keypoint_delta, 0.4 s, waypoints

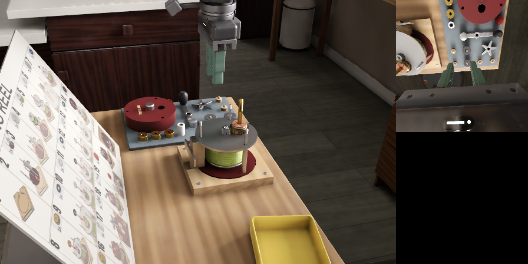R 38 382 840, -1 100 1, -26 -1 97, 33. Camera 515, 0 53 85, 100 -1 0

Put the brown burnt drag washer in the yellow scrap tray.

R527453407502499499502500499
